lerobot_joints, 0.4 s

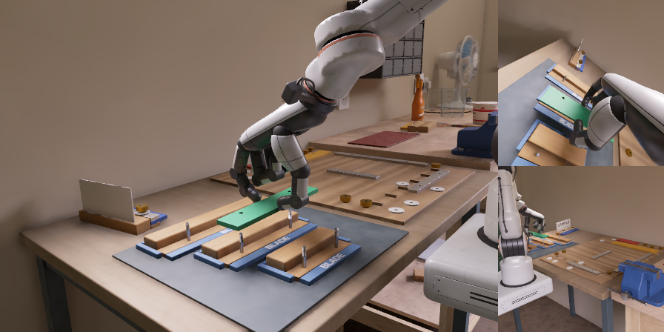R joints -60 -6 128 -61 56 74, 403 341 78, 0 -1 -100, 100 0 0, 22, tips 24 37 155, 24 97 157, 9 64 89, -14 61 79, -31 59 72. Torso joints 435. Camera -38 858 317, 67 -71 -24, -73 -68 -4
{"j1.pos": -59.6, "j2.pos": -6.3, "j3.pos": 127.7, "j4.pos": -61.2, "j5.pos": 55.5, "j6.pos": 73.8, "grip.pos": 16, "thumb_x.pos": 23.9, "thumb_y.pos": 36.7, "thumb_z.pos": 155.1, "index_x.pos": 24.4, "index_y.pos": 96.9, "index_z.pos": 156.5, "middle_x.pos": 9.2, "middle_y.pos": 63.9, "middle_z.pos": 89.3, "ring_x.pos": -14.3, "ring_y.pos": 61.1, "ring_z.pos": 79.4, "little_x.pos": -31.0, "little_y.pos": 58.9, "little_z.pos": 72.1, "t1.pos": 434.8}

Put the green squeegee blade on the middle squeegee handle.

{"j1.pos": -59.6, "j2.pos": -4.8, "j3.pos": 128.8, "j4.pos": -61.6, "j5.pos": 53.0, "j6.pos": 76.9, "grip.pos": 5, "thumb_x.pos": 25.1, "thumb_y.pos": 54.2, "thumb_z.pos": 148.4, "index_x.pos": 26.9, "index_y.pos": 80.5, "index_z.pos": 149.8, "middle_x.pos": 9.1, "middle_y.pos": 64.1, "middle_z.pos": 89.9, "ring_x.pos": -14.6, "ring_y.pos": 60.8, "ring_z.pos": 79.7, "little_x.pos": -30.3, "little_y.pos": 58.6, "little_z.pos": 72.7, "t1.pos": 434.9}
